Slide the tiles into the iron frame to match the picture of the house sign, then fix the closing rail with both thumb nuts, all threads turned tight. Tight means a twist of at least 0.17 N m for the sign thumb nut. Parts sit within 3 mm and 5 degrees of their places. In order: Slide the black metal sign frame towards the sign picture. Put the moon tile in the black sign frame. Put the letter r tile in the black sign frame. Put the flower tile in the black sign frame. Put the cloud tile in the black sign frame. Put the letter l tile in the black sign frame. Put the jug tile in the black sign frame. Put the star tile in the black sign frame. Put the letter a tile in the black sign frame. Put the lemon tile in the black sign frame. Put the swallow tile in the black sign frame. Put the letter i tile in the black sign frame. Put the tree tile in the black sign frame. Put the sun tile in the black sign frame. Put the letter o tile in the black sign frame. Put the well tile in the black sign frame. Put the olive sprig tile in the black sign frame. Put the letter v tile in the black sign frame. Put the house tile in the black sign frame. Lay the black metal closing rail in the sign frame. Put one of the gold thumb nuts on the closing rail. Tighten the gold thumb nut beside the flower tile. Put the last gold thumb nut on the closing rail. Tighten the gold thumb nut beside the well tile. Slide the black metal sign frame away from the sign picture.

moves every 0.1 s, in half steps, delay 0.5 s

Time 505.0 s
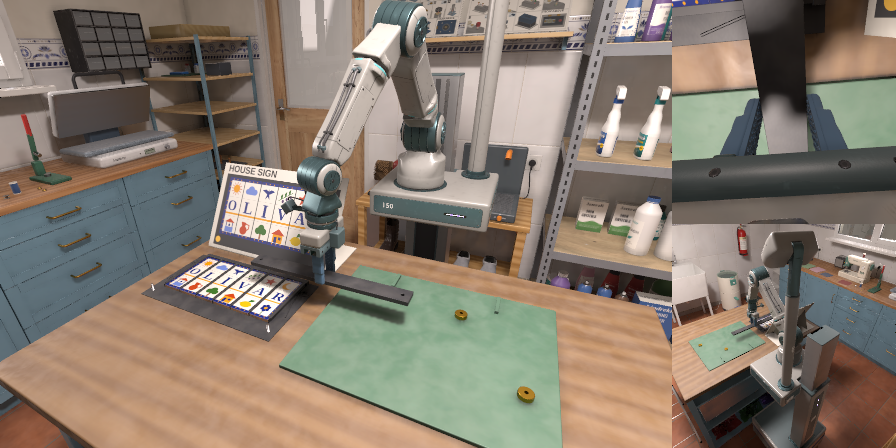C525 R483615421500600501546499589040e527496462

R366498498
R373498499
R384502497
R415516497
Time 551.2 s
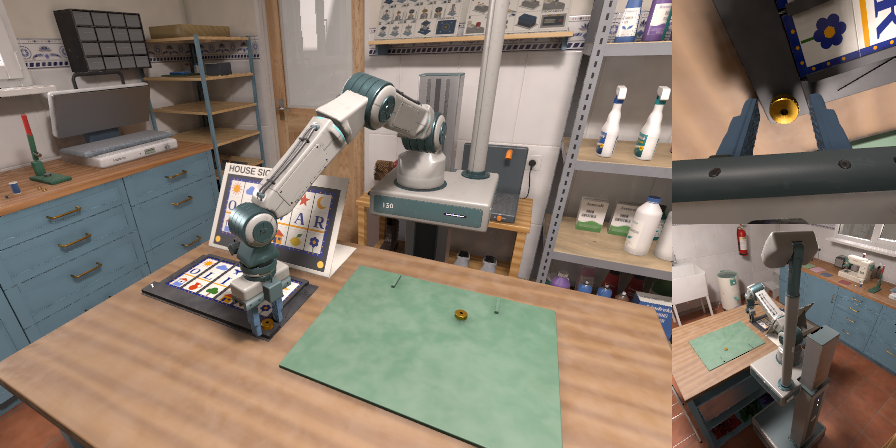C525 R459628398500600500566500575044e516525448

R598432530500466500500
R607434534500464500500
R611436535500462500500
R614434534503462499500
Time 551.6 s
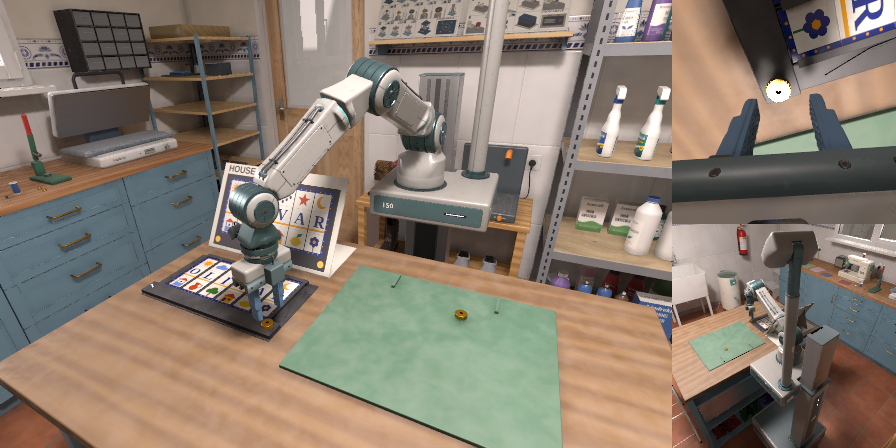C525 R465615400499600500561501580044e520515451

R614434534503462499500
R612436534503462499500
R611436535501462498500
R612436534501464498500
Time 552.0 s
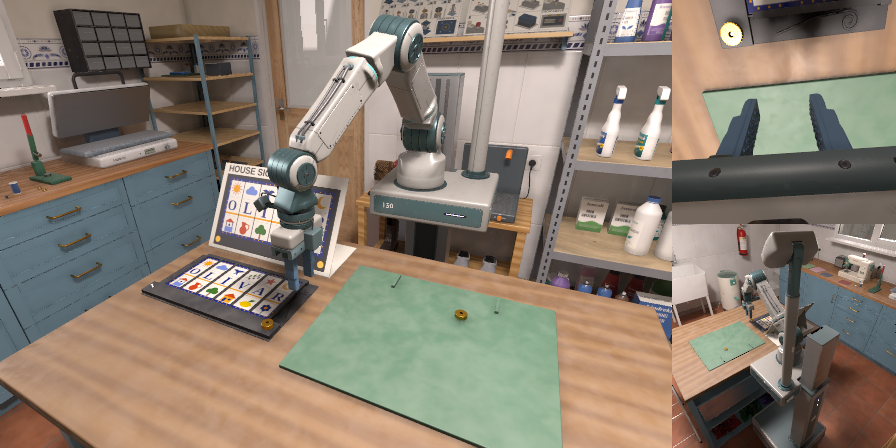C525 R484604406499600499542501591044e533495460

R612434534500464500500
R612434534502462501500
R612434534503462499500
R610438533501464498500
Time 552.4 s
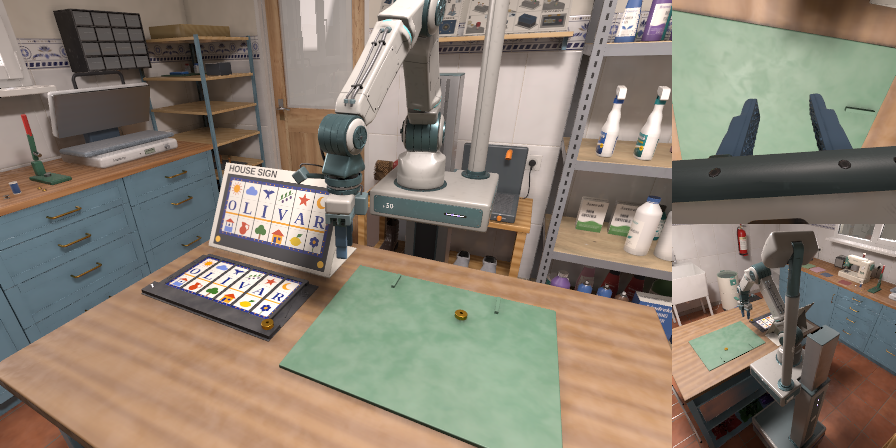C525 R506591414500600500517500599044e546480472

R596444529501468498500
R581454525500472500500
R556468517502480501500
R537480511503488499500
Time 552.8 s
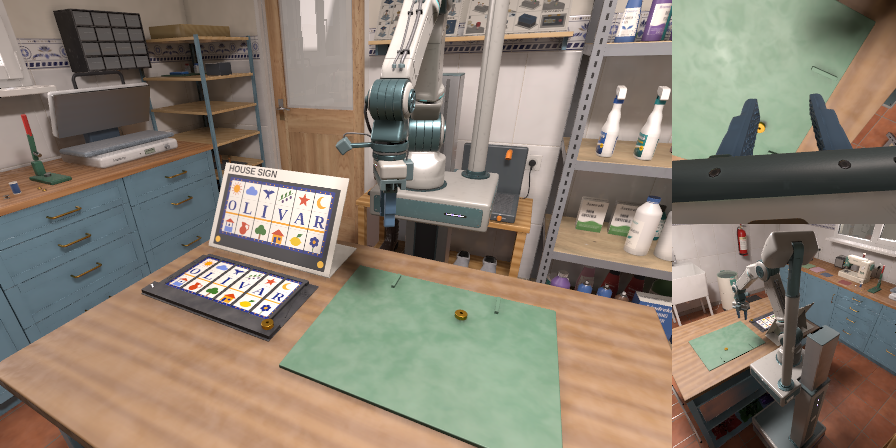C525 R528578421500600500491500600044e556470488

R519488506501494498500
R512494503
R506496500500498500500
R503498499
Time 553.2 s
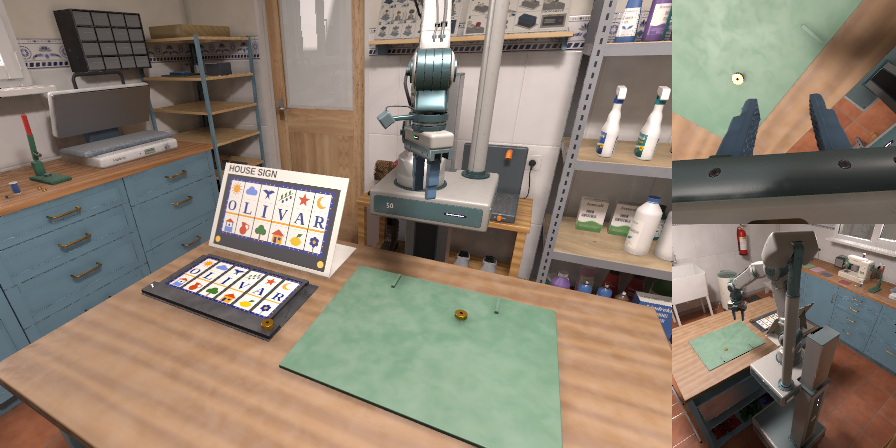C525 R546568426499600500471500596044e561466501

hold
hold
hold
B496500497
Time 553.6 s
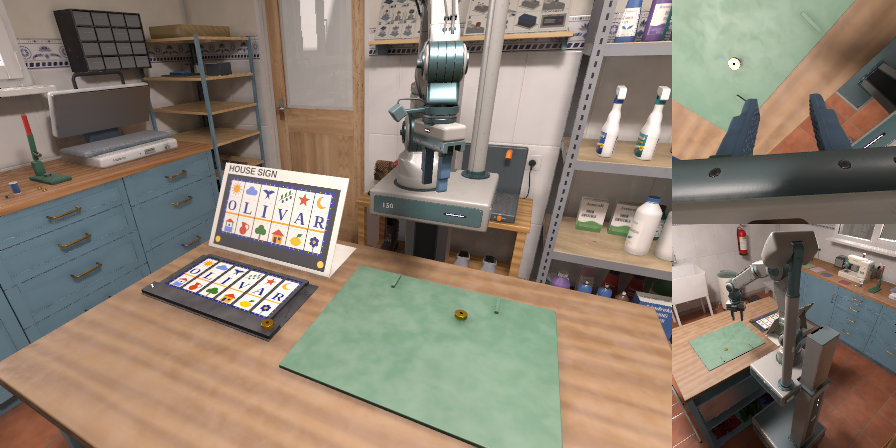C525 R548567427500600500469500595044e562465503

B486500489
B471501477
R500498504 B456501465
B445502457
B438503452
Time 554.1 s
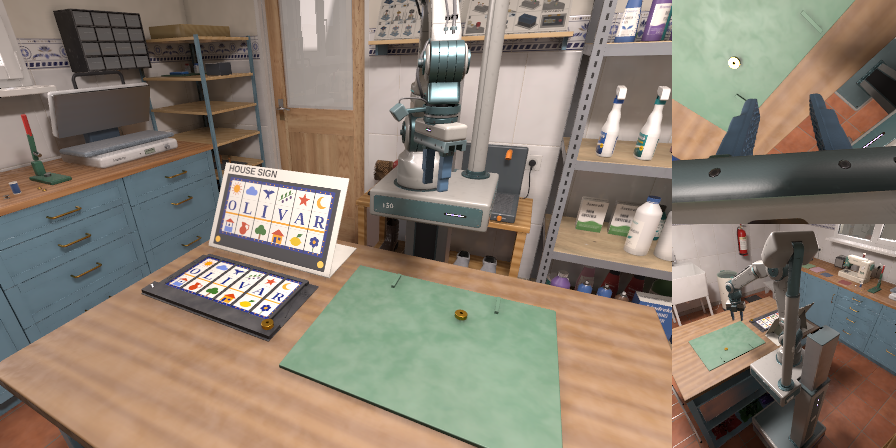C525 R548567427500600500469500595044e562465503

R499500502 B436503449
B439503453
B447502460
R501500498 B459501468
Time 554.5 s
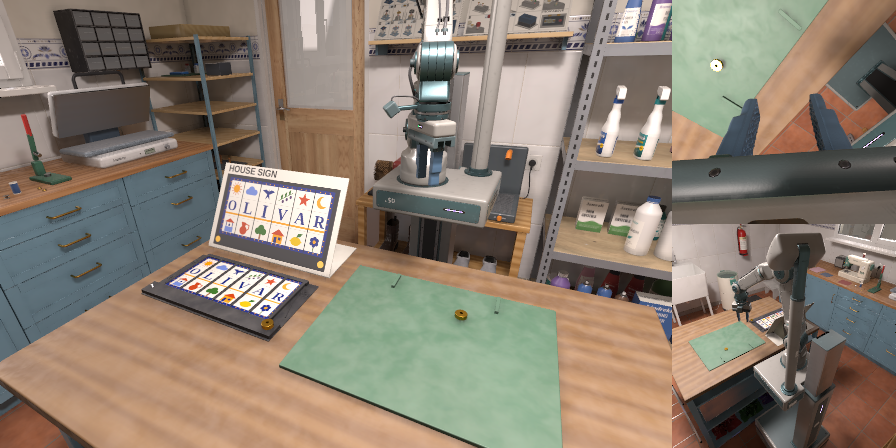C525 R546567446500600500478500598044e566465517

B473501480
B488500491
R500502496 B498500493
B502500485
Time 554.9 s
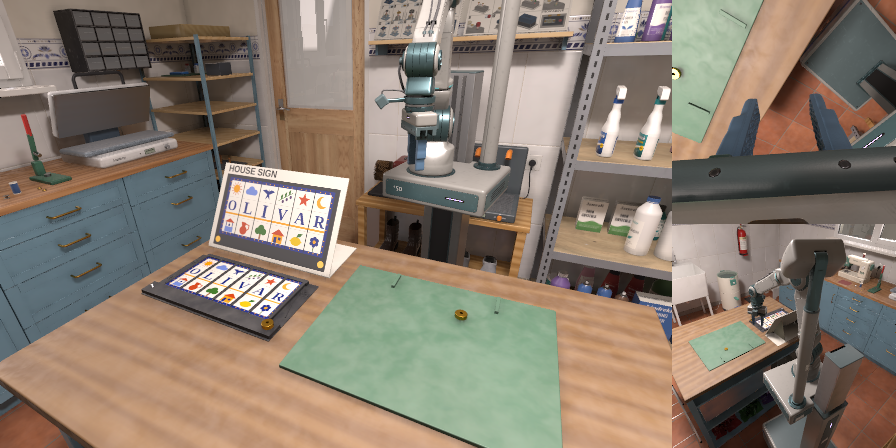C525 R546566471500600500491500600044e576465539

B501500471
R498498504 B500500457
B500500447
R497500501 B500500437
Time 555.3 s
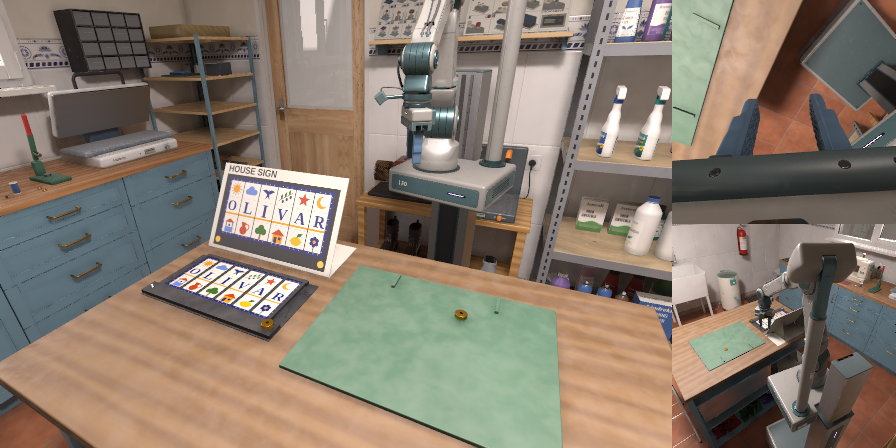C525 R547566476500600500494500600044e579465545

B500500429
B500500423
B500500419
B500500415
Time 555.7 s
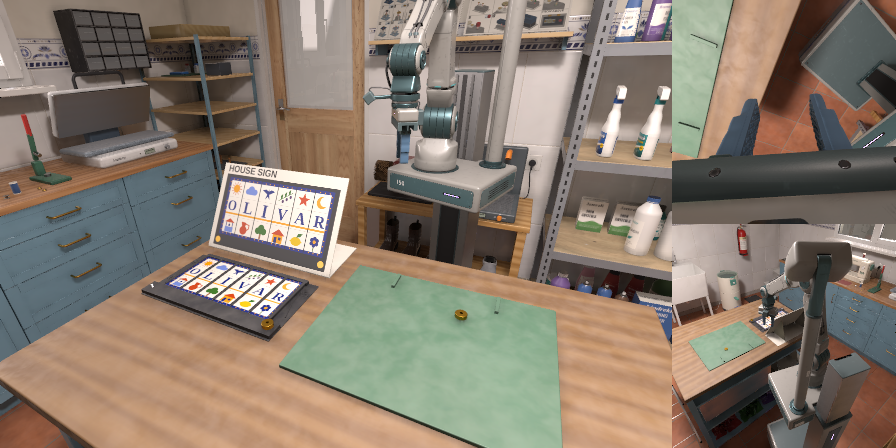C525 R537566481500600500504500600044e576465547

R499500502 B500500413
B500500413
B500500415
B500500419
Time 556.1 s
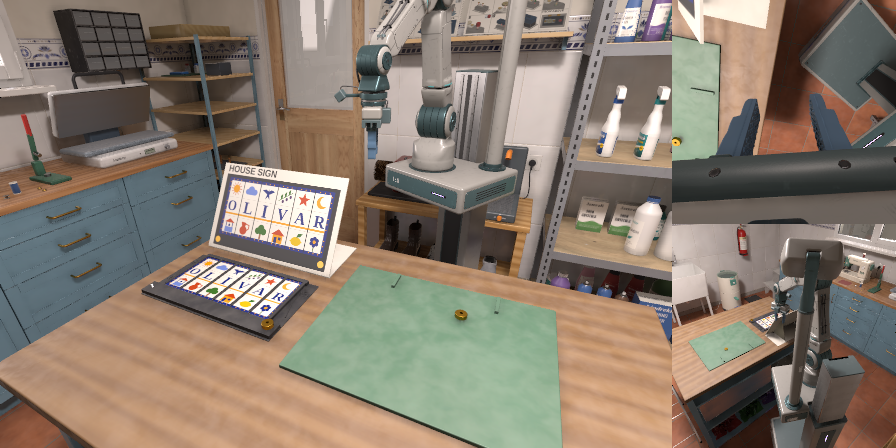C525 R518567495500600500524500597044e570465552

B500500425
B500500432
B500500441
R501500498 B500500450
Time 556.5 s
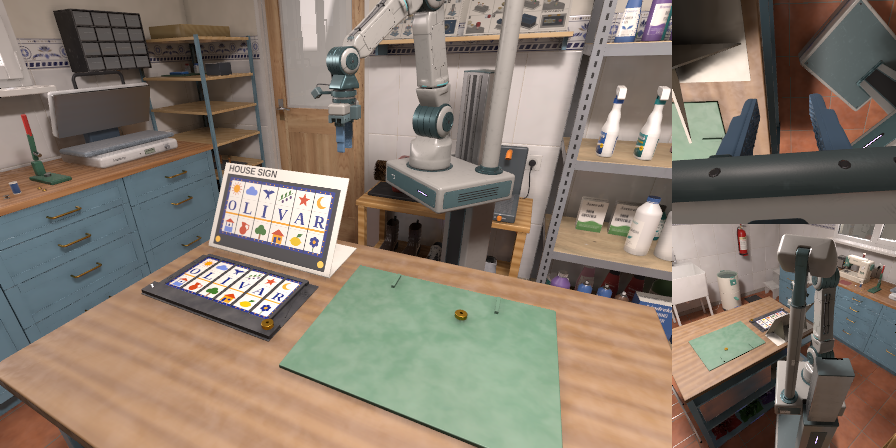C525 R501567517500600500547500588044e565465559

B500500462
B500500473
B500500486
R501500498 B504500493
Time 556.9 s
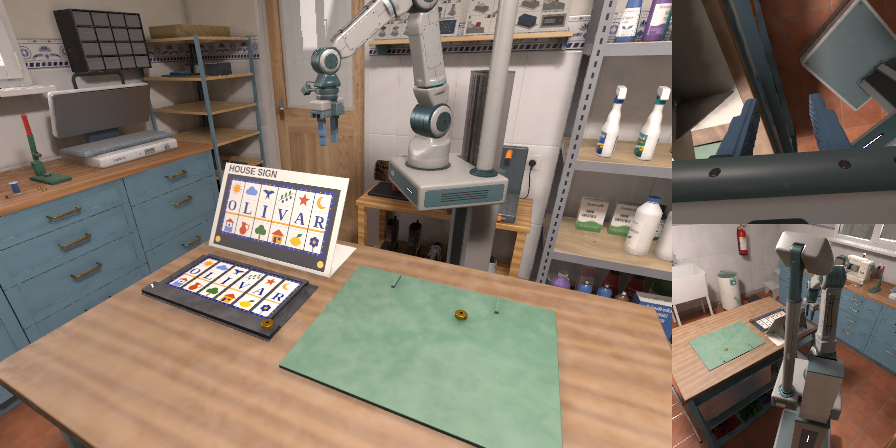C525 R492567536500600500563500578044e563465565

B516500490
B533499479
R493502501 B547499467
B555498462
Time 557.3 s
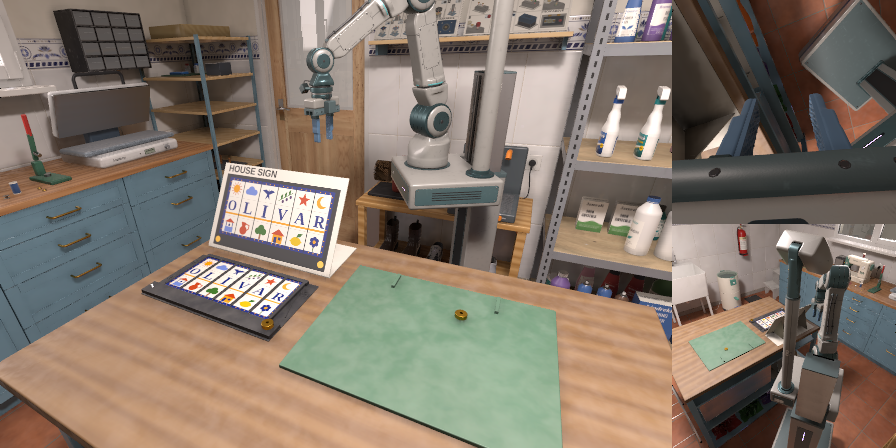C525 R489567545500600500569500572044e562465568

B556498463
B549498467
B536499477
B519500489
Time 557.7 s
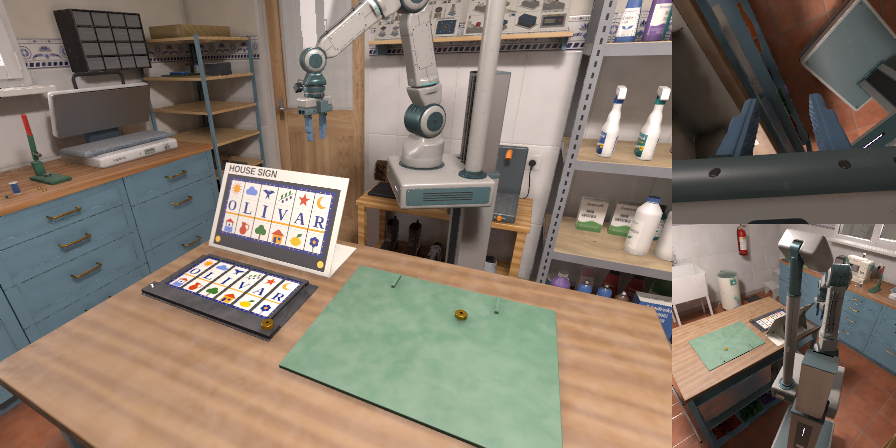C525 R476567550500600500573500569044e551465570

B506500502
B501500512
B503500521
B506500529
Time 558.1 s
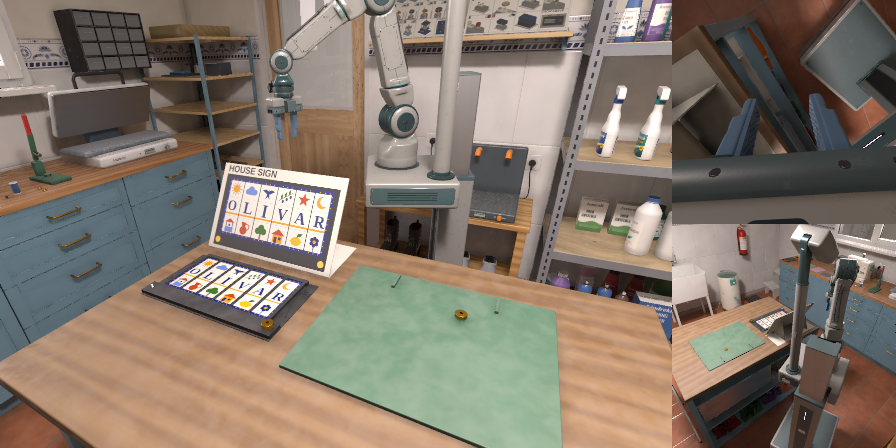C525 R454567563500600500579500561044e530465575

R499500497 B509500537
B511500545
B513501553
B514501560
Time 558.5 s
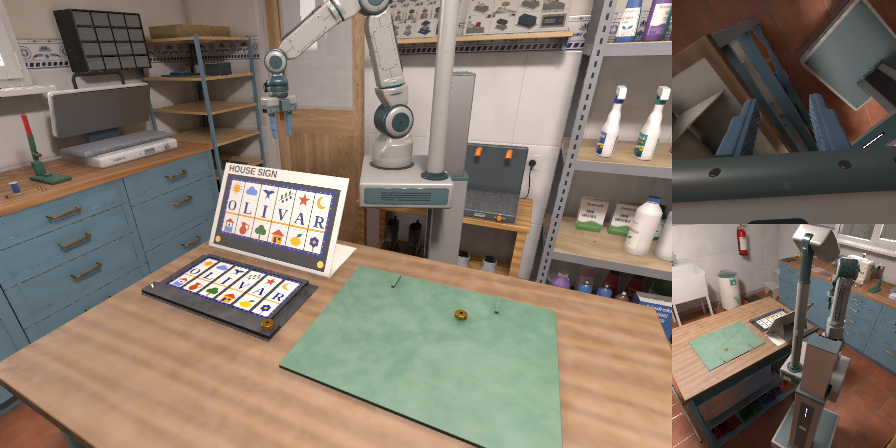C525 R453567559500600500577500564044e528465574

B516501567
B518501572
B519501577
R499500497 B520501582
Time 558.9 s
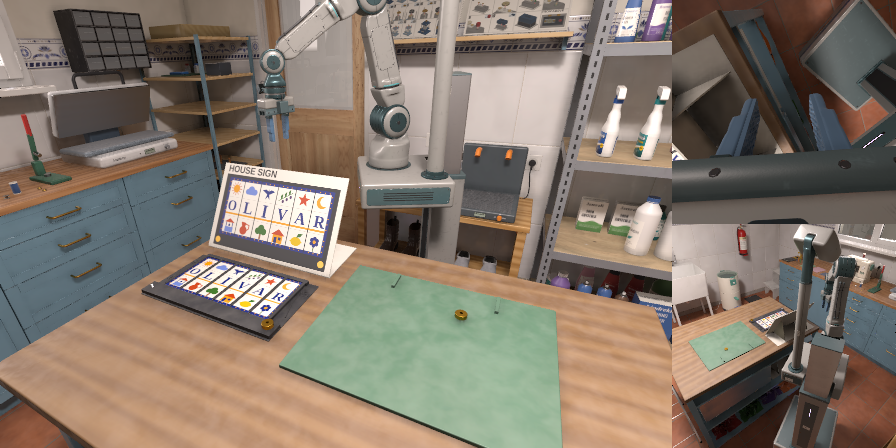C525 R452566547500600500570500572044e525465570

R501500498 B520502586
B521502590
B522502591
B522502590
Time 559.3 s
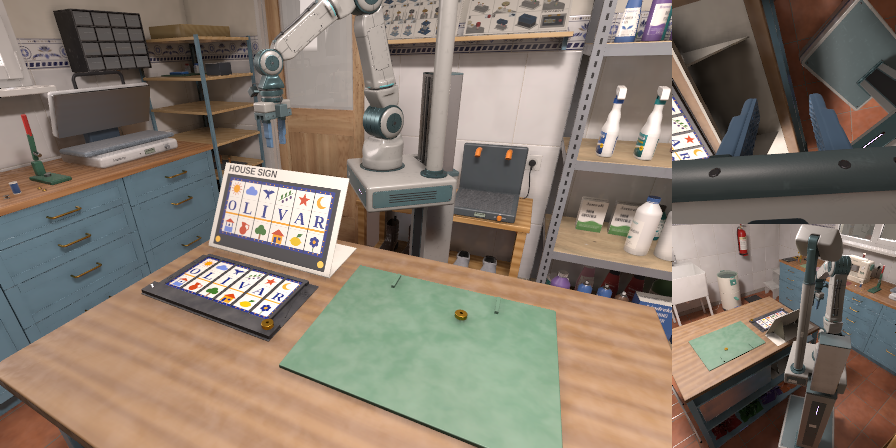C525 R453567523500600500552500585044e521465563

B522502590
B521502590
B521502588
B520502585
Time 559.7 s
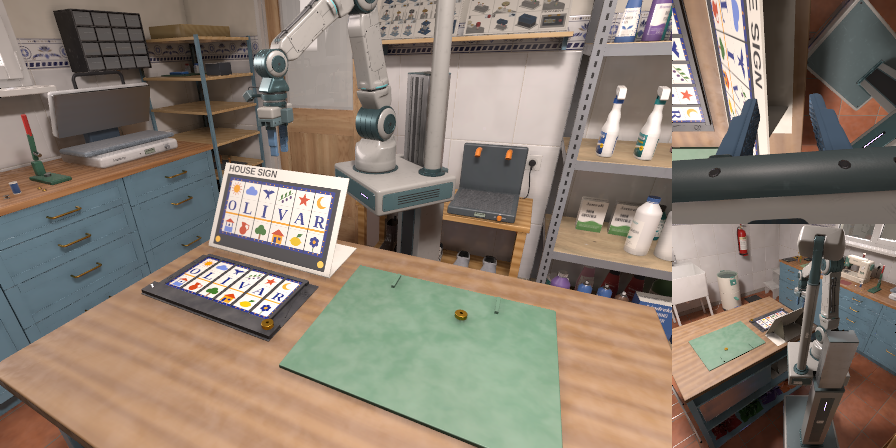C525 R462567497500600500529500596044e517465552

B520502580
B519502575
B517501570
B515501564
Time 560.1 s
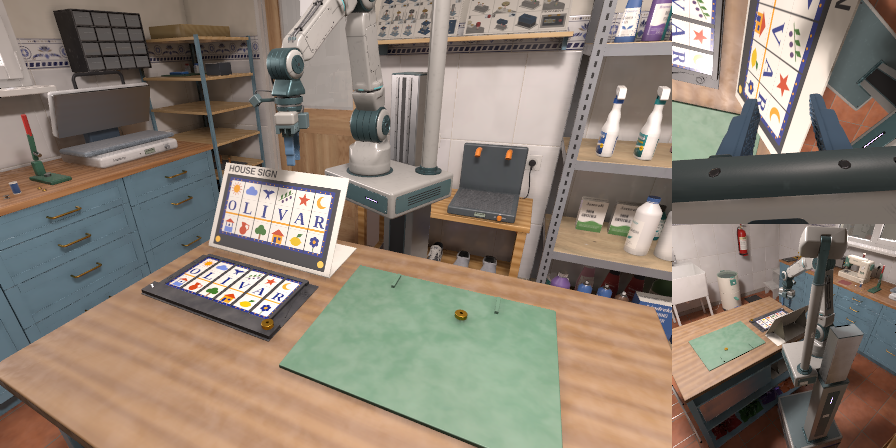C525 R476567474500600500505500600044e516465541

B514501558
B513501551
R498500499 B510501543
B508501534
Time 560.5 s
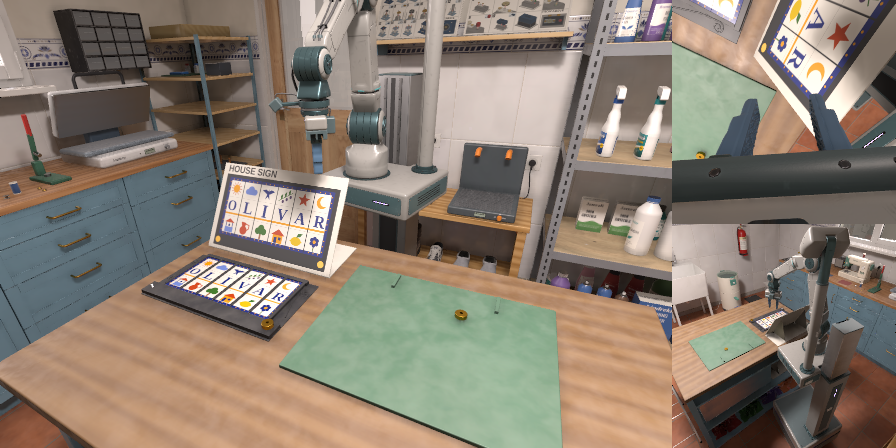C525 R492567458500600500484500599044e517465532

B506501526
R497500501 B504501517
B502501508
hold
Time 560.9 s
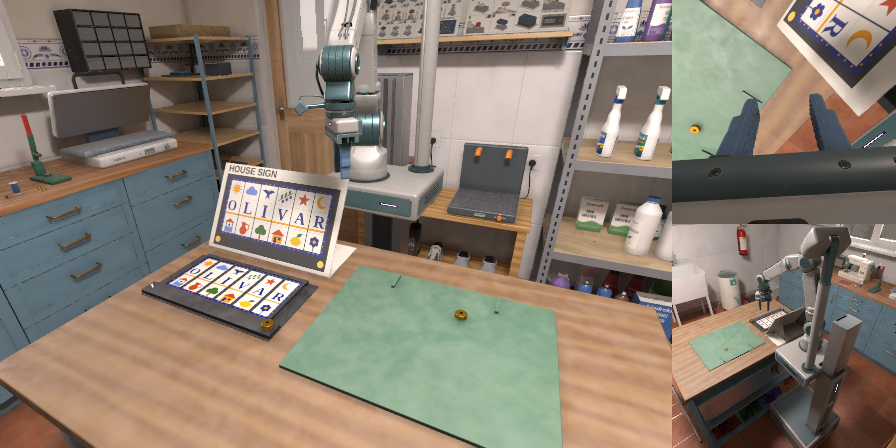C525 R503567450500600500472500596044e520465526

hold
hold
R508508492500496500500 B500500500
R520518484500490500500
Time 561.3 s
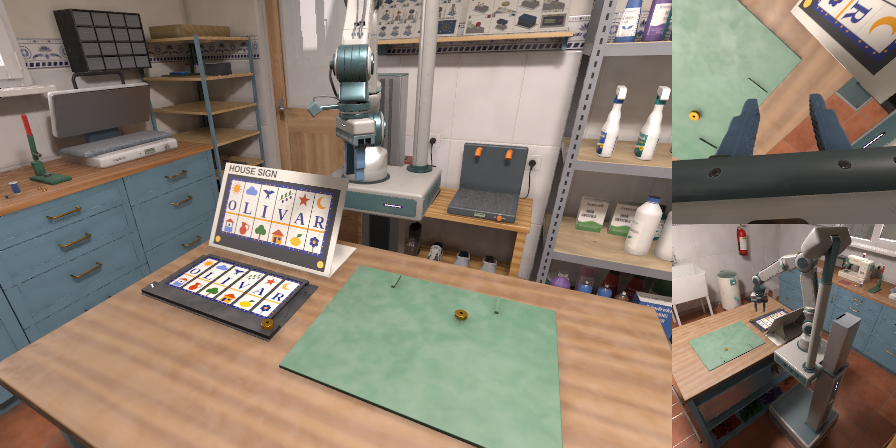C525 R508567448500600500467500594044e520465523

R538538466500480500500
R555554451500470500500
R568568440500462500500
R575574434500458500500
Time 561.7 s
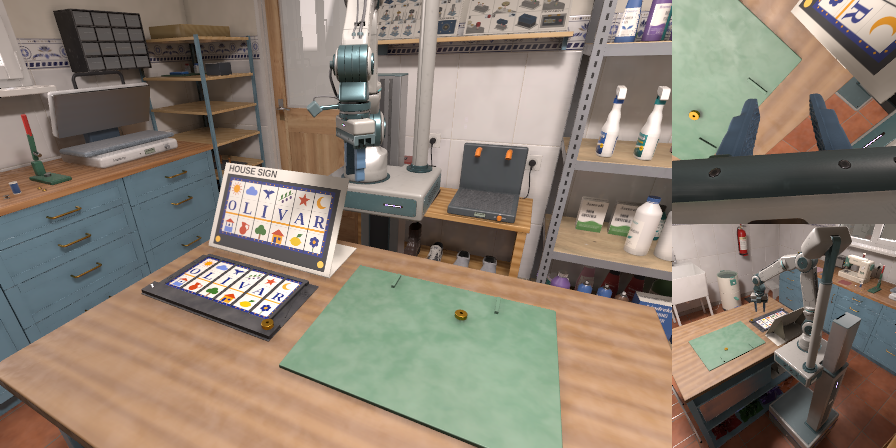C525 R509567447500600500465500594044e520465523

R578576433500458500500
R579576431498458499500
R579576431498458499500
R579576431498456499500
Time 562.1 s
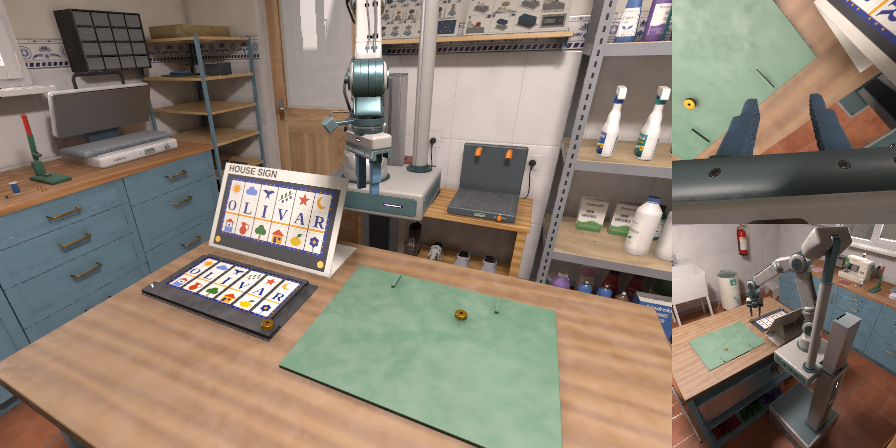C525 R518577439500600500449500586044e522469511

R579578431500456500500
R579578431500456500500
R578576433498458499500
R573574433498460499500
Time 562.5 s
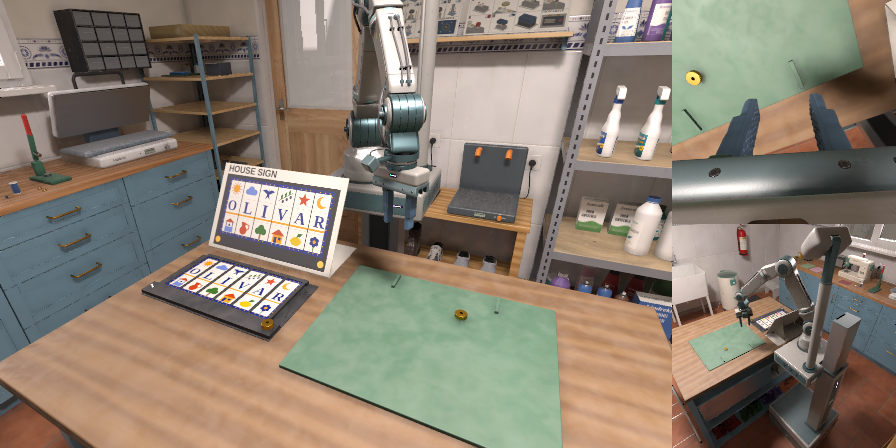C525 R534592425500600500426500567044e526478493

R562568446498466499500
R546562458498474499500
R527548477498484499500
R512534488
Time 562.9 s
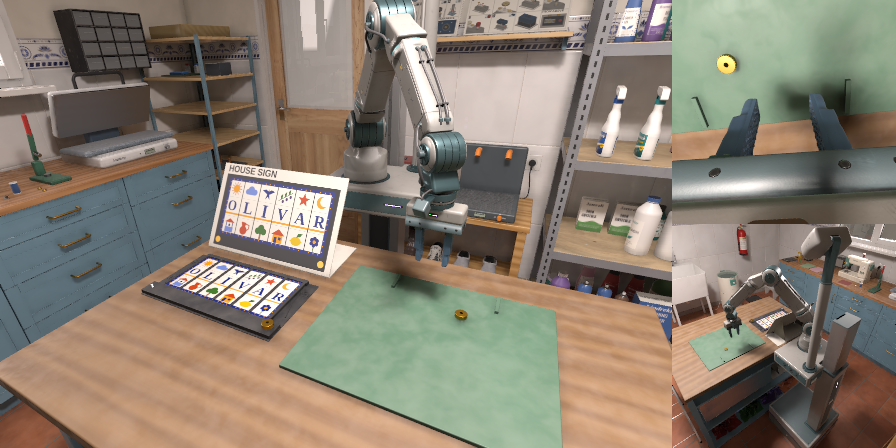C525 R550608411499600501409499542044e532493476

R504520495500498500500
R500512500
R500506500
hold
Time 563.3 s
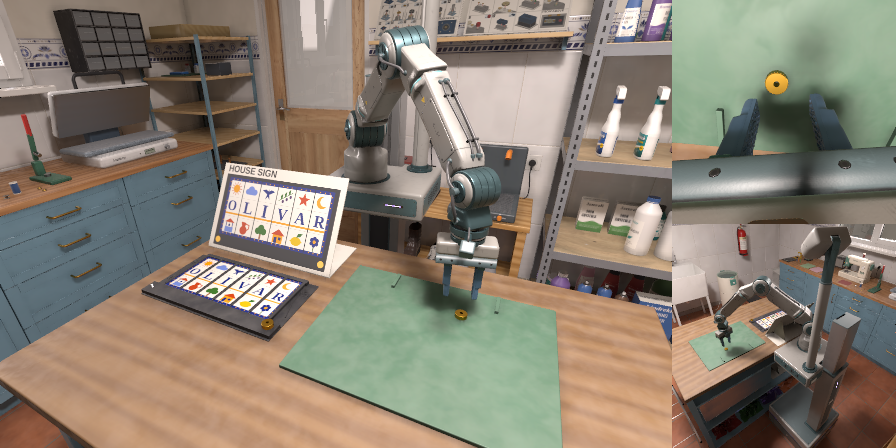C525 R561621402500600500403500523044e537506466

hold
hold
R498508499
R498518499
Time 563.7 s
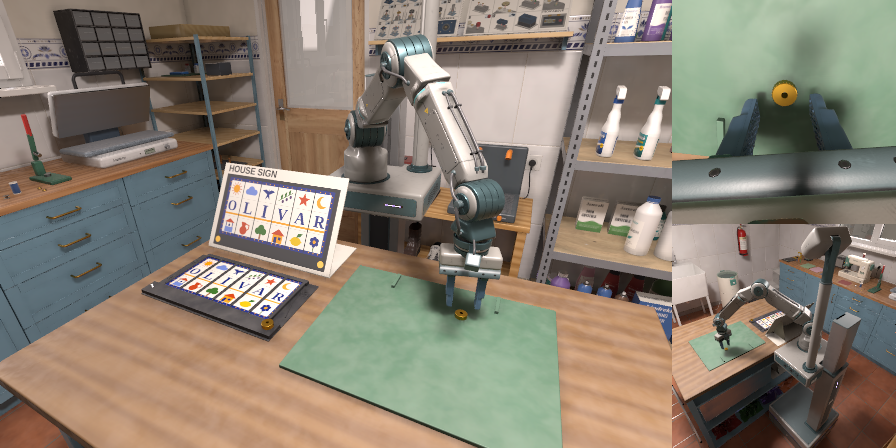C525 R561624402500600500403500523044e538508465

R496526498
R498528499498500499500
R498524499
R500520500
R500512500
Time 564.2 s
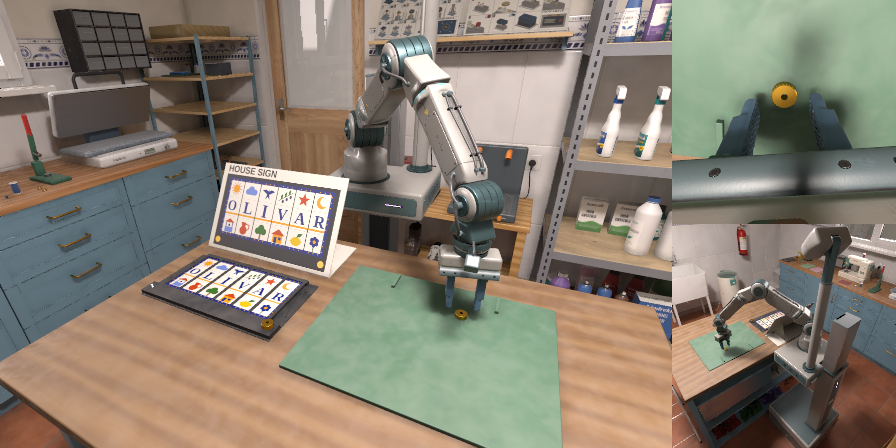C525 R561625402500600500403500523044e538509464

hold
hold
hold
R500498500500500500460
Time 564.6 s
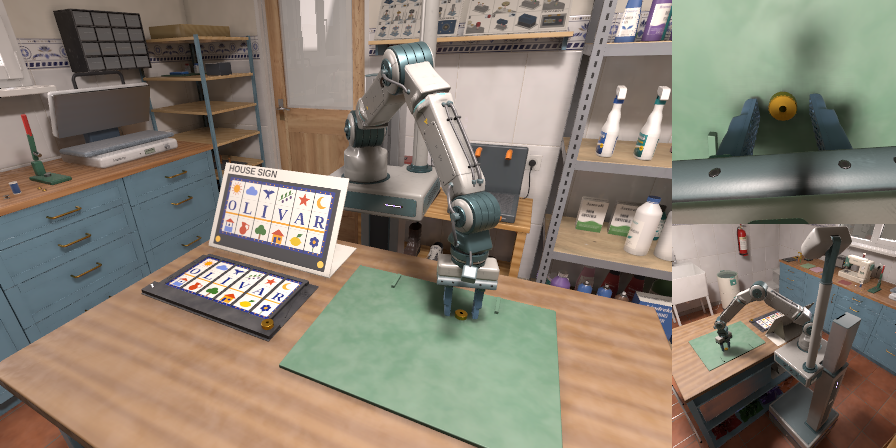C525 R560630402500600500403500523044e538512463

R500498500500500500460
R500500500500500500461
hold
R500500500
hold
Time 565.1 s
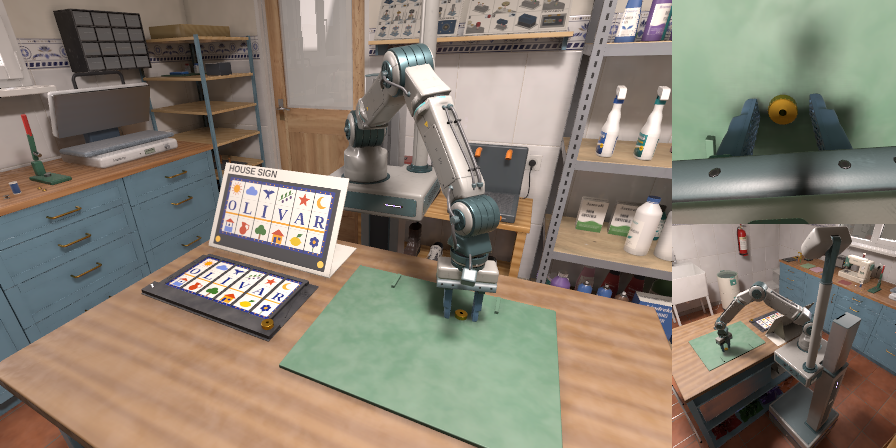C525 R560631402500600500403500523044e538513463

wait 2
R500490500
R500476500
R493456501500498500500
R481440505500492500500
R457440510500486500500
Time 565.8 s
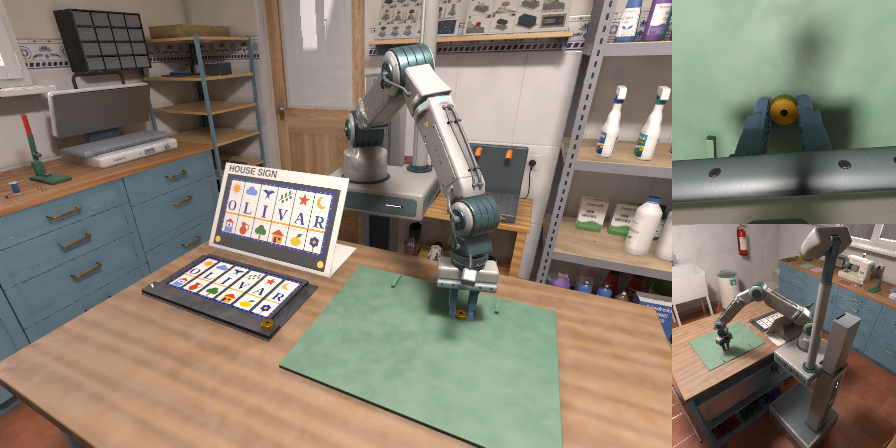C525 R561631402500600500403500523023e538513462

R428460518502476501500
R402482522502468501500
R383494525501460498500
R371498529500458500500
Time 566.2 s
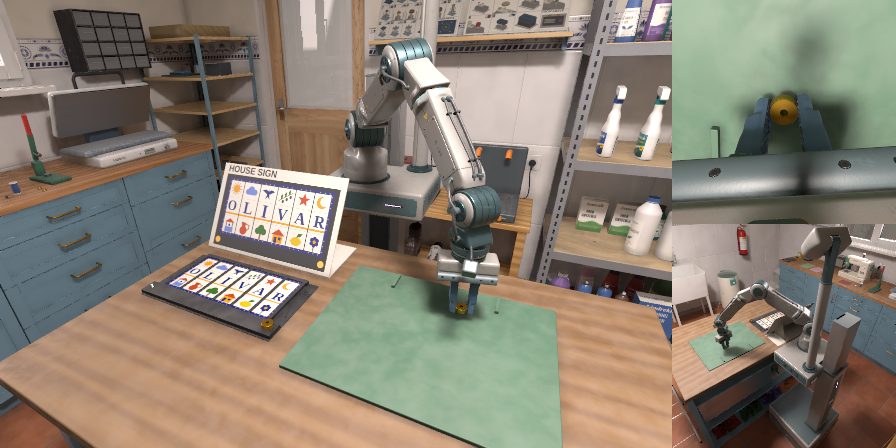C525 R558621402500600499402500520023e536508465

R368500531500456500500
R368500531500456500500
R370500530500456500500
R368498530500456500500
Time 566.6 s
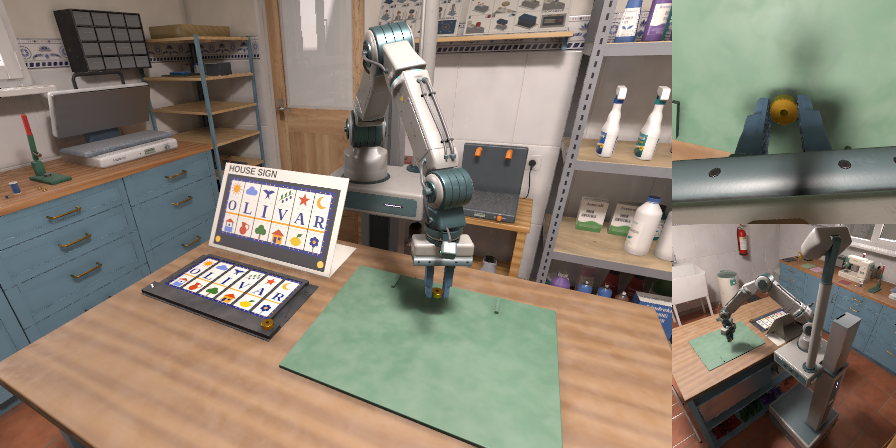C525 R538618406500600500400500496023e524500469

R368498530500456500500
R368500530500456500500
R368500531499456502500
R368500530499454502500
